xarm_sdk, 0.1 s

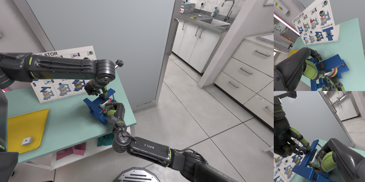R 431 186 103, 52 83 -20, 85 -53 0, 0, tips 21 44 81, 19 41 121, 6 44 74, -10 40 66, -22 39 60. L 458 220 151, -1 -2 -100, -46 -89 2, 35, tips 15 -22 124, 24 -72 125, 6 -72 125, -10 -41 66, -21 -39 60. Base. Camera 103 7 567, 69 4 -73, 7 -100 0
right.set_servo_cartesian([431.2, 185.9, 102.7, -180.0, -78.3, 58.1])
right.set_gripper_position(0)
right.move_thumb(21.0, 44.3, 80.6)
right.move_index(18.7, 40.6, 121.0)
right.move_middle(6.4, 43.6, 74.2)
right.move_ring(-10.1, 40.1, 66.4)
right.move_little(-22.2, 38.6, 59.6)
left.set_servo_cartesian([458.3, 219.7, 151.1, 179.0, 0.0, -27.4])
left.set_gripper_position(312)
left.move_thumb(15.4, -21.8, 124.1)
left.move_index(23.7, -71.7, 125.4)
left.move_middle(5.9, -72.5, 124.9)
left.move_ring(-9.7, -40.7, 65.8)
left.move_little(-20.9, -38.7, 59.7)
base.move(0.0, 0.0, 0.0)

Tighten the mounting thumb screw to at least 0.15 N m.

right.set_servo_cartesian([431.1, 185.3, 101.7, -180.1, -78.2, 58.3])
right.move_thumb(21.0, 44.4, 80.6)
right.move_index(18.6, 40.4, 121.3)
right.move_middle(6.6, 43.6, 74.0)
right.move_ring(-10.0, 39.9, 67.0)
right.move_little(-21.7, 38.9, 60.2)
left.set_servo_cartesian([458.9, 219.5, 150.9, 179.2, 0.7, -8.7])
left.set_gripper_position(240)
left.move_thumb(15.4, -25.8, 124.1)
left.move_index(23.7, -66.5, 125.4)
left.move_middle(5.9, -68.3, 124.9)
left.move_ring(-9.7, -40.8, 65.3)
left.move_little(-20.7, -38.6, 59.7)
base.move(-0.1, 0.0, 0.0)
